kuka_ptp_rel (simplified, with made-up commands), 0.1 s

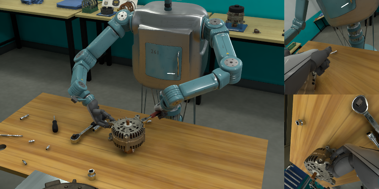R joints 52 34 -51 74 -79 61 -69, 563 -92 131, 13 99 1, 0 1 -100, 7, tips 18 38 122, 22 67 126, 4 53 121. L joints 81 30 -89 79 112 -76 -73, 448 119 101, -10 13 -99, 47 88 6, 0, tips 54 -100 78, 23 -43 57, 5 -40 54. Torso joints 288. Base. Camera 1671 512 958, -81 -33 -48, -38 93 -1

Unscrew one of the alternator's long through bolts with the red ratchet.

R: GRIP(0.4)
L: PTP_REL {A1 0.98, A2 -4.13, A3 -1.16, A4 -8.80, A5 -0.61, A6 -6.25, A7 -11.66}
